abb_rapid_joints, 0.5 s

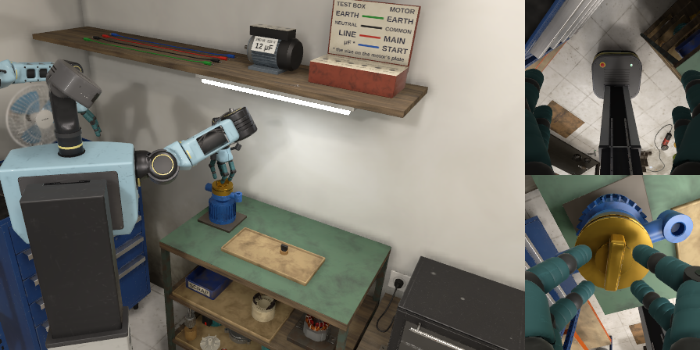R joints -35 116 13 91 112 -66 160, 450 -475 204, 0 -1 -100, -89 -46 0, 33, tips 19 -25 131, 19 25 131, -19 25 131, -19 -25 131. L joints 144 8 -131 80 -31 81 -44, 473 42 416, 0 0 -100, 0 -100 0, 112, tips 19 66 131, 19 -66 131, -19 -66 131, -19 66 131. Torso joints 813. Base. Camera -1115 -223 1038, 86 -23 -46, -24 -97 4
T_ROB_R: MoveAbsJ [-34.6,115.7,12.5,91.2,111.7,-66.3,160.3], vmax, fine, tool0;
T_ROB_R: g_MoveTo 33.2;
T_ROB_R: Set_thumb [18.7,-24.9,130.6];
T_ROB_R: Set_index [18.6,24.5,130.7];
T_ROB_R: Set_middle [-18.6,25.0,131.0];
T_ROB_R: Set_ring [-18.6,-25.0,130.9];
T_ROB_L: MoveAbsJ [143.9,7.7,-131.4,79.6,-31.3,80.7,-44.2], vmax, fine, tool0;
T_ROB_L: g_MoveTo 111.7;
T_ROB_L: Set_thumb [18.6,66.1,131.0];
T_ROB_L: Set_index [18.6,-66.1,131.0];
T_ROB_L: Set_middle [-18.6,-66.1,131.0];
T_ROB_L: Set_ring [-18.6,66.1,131.0];
Set_torso [813.3];
Set_base [0.0,0.0,0.0];

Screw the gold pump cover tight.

T_ROB_R: MoveAbsJ [-35.9,111.4,18.4,91.8,107.2,-70.5,96.2], vmax, fine, tool0;
T_ROB_R: g_MoveTo 33.4;
T_ROB_R: Set_thumb [18.7,-25.0,130.4];
T_ROB_R: Set_index [18.6,24.4,130.8];
T_ROB_R: Set_middle [-18.6,24.9,131.0];
T_ROB_R: Set_ring [-18.6,-25.4,130.8];
Set_base [-0.1,-0.1,0.0];
